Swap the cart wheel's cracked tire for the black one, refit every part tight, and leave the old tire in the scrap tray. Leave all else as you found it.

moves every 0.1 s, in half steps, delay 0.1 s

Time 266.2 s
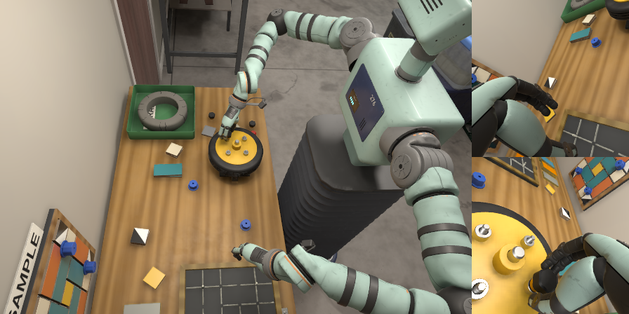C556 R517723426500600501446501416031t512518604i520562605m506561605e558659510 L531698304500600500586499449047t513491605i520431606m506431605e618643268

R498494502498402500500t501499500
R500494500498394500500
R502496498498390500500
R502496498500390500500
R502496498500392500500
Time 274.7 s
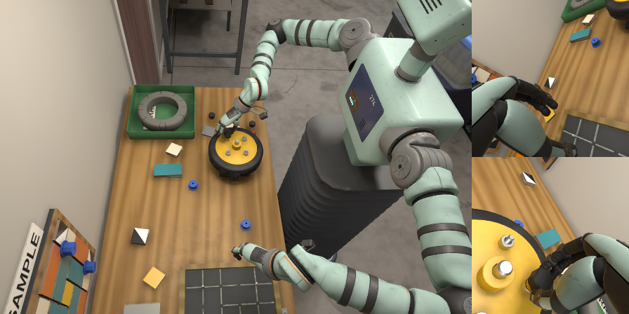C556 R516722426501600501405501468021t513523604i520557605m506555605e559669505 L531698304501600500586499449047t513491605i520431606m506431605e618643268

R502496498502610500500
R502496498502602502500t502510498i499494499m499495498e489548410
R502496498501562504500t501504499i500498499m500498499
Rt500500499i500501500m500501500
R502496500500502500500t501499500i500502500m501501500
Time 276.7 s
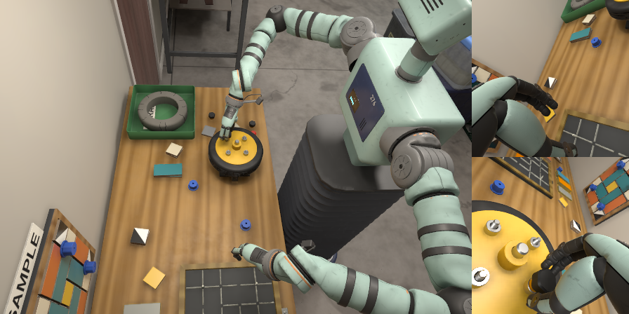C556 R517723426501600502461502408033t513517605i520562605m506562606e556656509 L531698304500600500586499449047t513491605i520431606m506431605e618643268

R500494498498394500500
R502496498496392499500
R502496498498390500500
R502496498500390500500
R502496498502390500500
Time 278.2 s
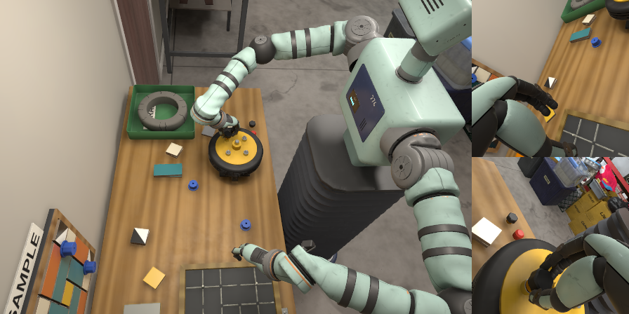C556 R516722425500600499590500543022t513522605i520558605m506556606e540659466 L531698304500600500586499449047t513491605i520431606m506431605e618643268

R501496504500598500500e504498550
R501496504500608500500m499494497
R501498504500610500500t503513496
R501496504500612500500
R503496503500612500500
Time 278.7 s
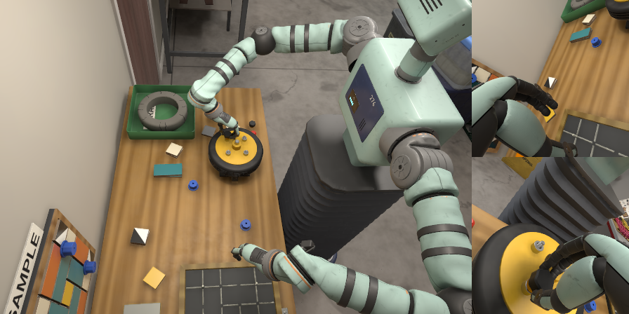C556 R516722425500600500592500460021t512523604i520557605m505556605e543660481 L531699304501600500586499449047t513491605i520431606m506431605e618643268

R503498503500610502500e538496590
R501496504498610502500
R501498504498612502500
R503498505500608500500
R503498503498598500500
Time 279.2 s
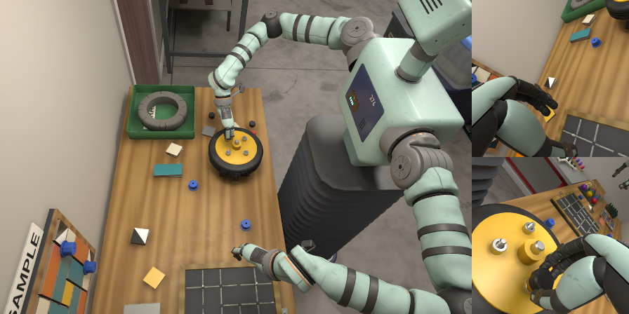C556 R516723426500600502510502401021t513523604i520557605m505556605e553658504 L531698304500600500586499449047t513491605i520431606m506431605e618643268

R506498501498592502500e521504525
R508498500498596502500e535562518
R506498501498602502500e531582500
R504496501500608502500
R504496501500610502500
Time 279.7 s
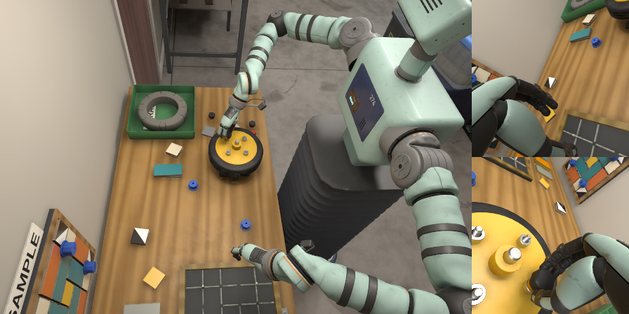C556 R516723426501600501426502433021t512523604i520557605m505556604e559664509 L531699304501600500586499449047t513491605i520431606m506431605e618643268

R502496500499610504500
R502496498502610502500
R502496498502610502500
R502496500502602502500t502510498i499494499m500496499
R502496500502562502500t501503500i500498500m500499500
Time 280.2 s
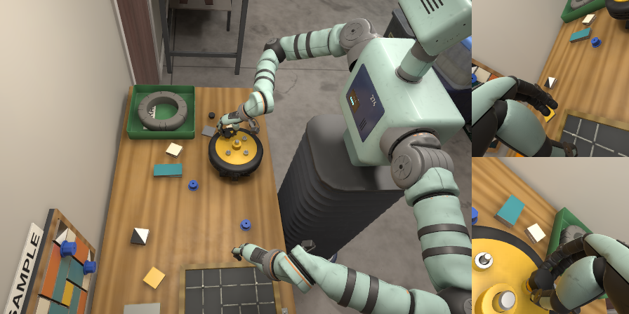C556 R517723426501600500405501531021t513523604i520557605m505555604e558682491 L531698304500600500586499449047t513491605i520431606m506431605e618643268

Rt500500499i500501500m500501500
R502496500t501499500i500502500m500501500
R502496502500494500500t501499500i500502500m500502500
R502498502500456500500t501498500i500503500m500502500
R502498502500414500500t500497500m500503500
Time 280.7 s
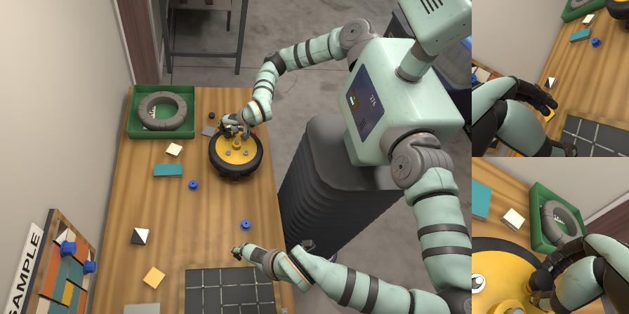C556 R517722426501600500416500554025t512520604i521559606m505557605e558686484 L531698304500600500586499449047t513491605i520431606m506431605e618643268

R502496502498394500500t500498500e503434593
R502496502498390500500t500498500
R502496502498390500500m500501500
R503498503498388498500
R502496502498390500500m501501500
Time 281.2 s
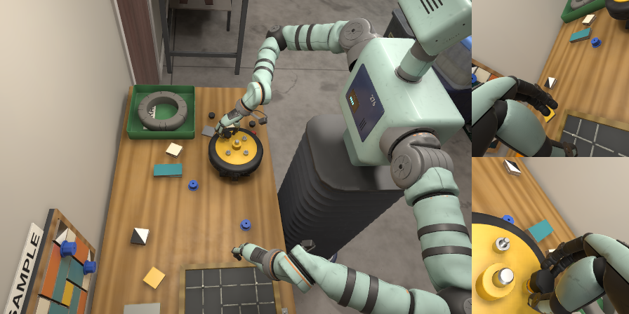C556 R517723426501600501407501464031t513518604i521561606m505560605e560671505 L531698304500600500586499449047t513491605i520431606m506431605e618643268

R500496502496394499500i499500500
R500496502497400497500
R498494502498404500500
R498494500498402500500
R500494498498396500500
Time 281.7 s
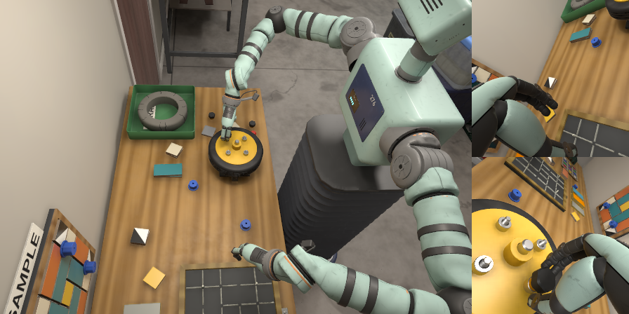C556 R516723426500600502479502402031t513517604i520561606m506561605e556657508 L531698304501600500586499449047t513491605i520431606m506431605e618643268

R502494498498390500500
R502496498498390498500
R502496498500390498500
R502498498500390500500i500499500
R502498500500392500500t500505500i500494500m500495500
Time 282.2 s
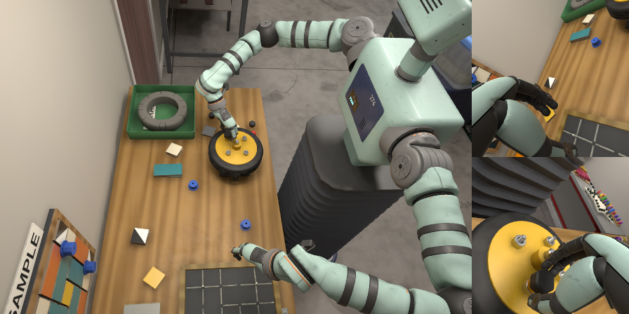C556 R516723425500600500573500432031t513517604i520561606m506561605e546661489 L531698304501600500586499449047t513491605i520431606m506431605e618643268

R504496501502396500500
R504496501502424502500i500494500m500495500
Rt500501500i500500499m500495500
Rt500499500m500495500
R501498506502500500500t500501500i500496499m499500500
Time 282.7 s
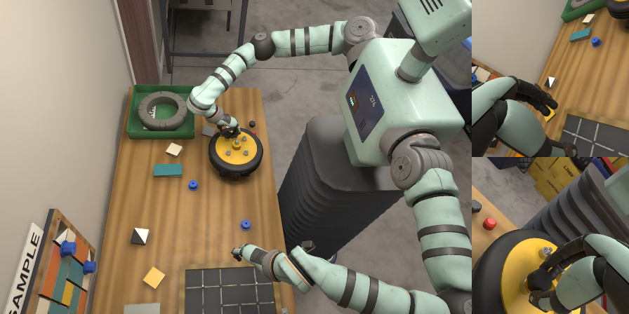C556 R516722425500600499600500500024t513521604i520558606m506556605e541660472 L531699303500600500586499449047t513491605i520431606m506431605e618643268

Rt501507498i500493499m500498498
Rt501513497i499491499m500496498
Rt501514496i499491498m500494497
R501498504502530500500t502519495i498488497m499491497e502496517
R501498504502574502500t502520494i498487496m499490496
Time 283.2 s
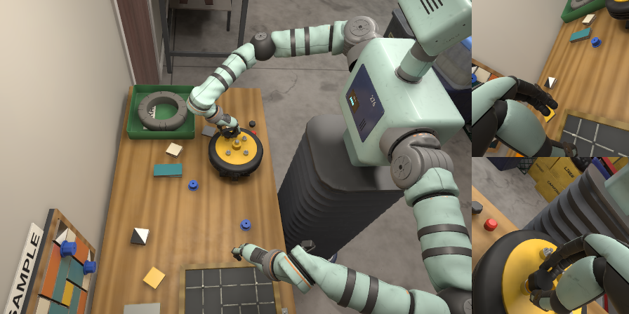C556 R516722425500600500600500500021t513522604i520557606m505556605e541660472 L531699304500600500586499449047t513491605i520431606m506431605e618643268

R501498504500600502500i498487496
R501498506498610500500
R503498507498612500500t504520493e535504593
R503498505500610500500
R501498504500610502500
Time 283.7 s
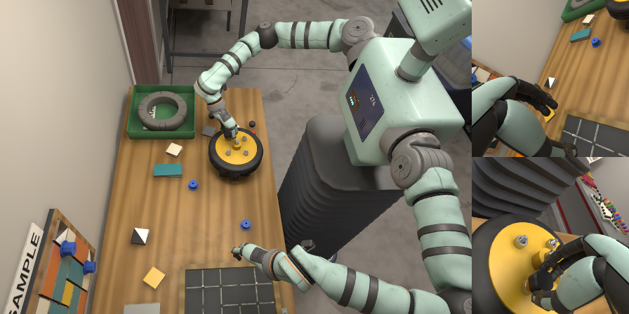C556 R516722425500600500563500422020t511523604i521556605m504555605e548661492 L531698304501600500586499449047t513491605i520431606m506431605e618643268

R503500505500610502500
R503500505500606502500
R505498505498598500500
R507500504498594500500e524514523
R508500502498600500500e528556510
